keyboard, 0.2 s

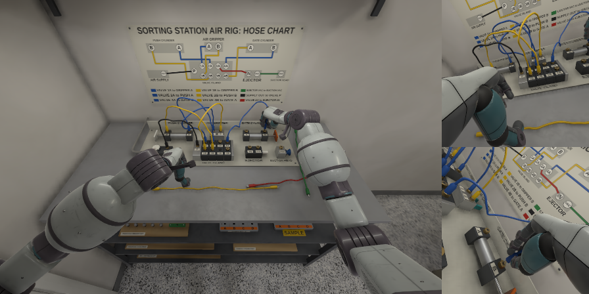R 242 567 734, 1 88 47, -60 -37 71, 0, tips 18 49 152, 36 69 156, 8 61 152. L -133 550 409, 24 96 11, 26 5 -97, 35, tips 23 -20 140, 23 -96 142, 9 -54 93. Base. Head 0 45. Camera 666, 0 71 71, 100 0 0

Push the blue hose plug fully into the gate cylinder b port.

R> s2
